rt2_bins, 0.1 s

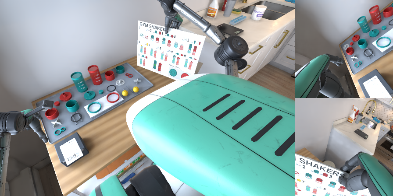R 599 -448 395, 24 6 -97, 22 -98 0, 0, tips 15 40 124, 23 52 125, 8 52 125, -10 43 56, -22 42 51. L 497 311 272, 0 1 -100, -100 0 0, 96, tips 15 12 123, 23 -106 124, 6 -106 125, -10 -40 66, -22 -39 60. Base. Camera 2 157 786, 53 -39 -75, -62 -79 -2

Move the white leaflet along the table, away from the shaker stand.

0 128 128 128 128 128 128 255 128 128 128 128 128 128 128 128 128 128 128 128 128 128 128 128 128 128 128 128 128 0 128 128 128 128 128 128 128 128 128 128 128 128 128 128 128 139 129 128
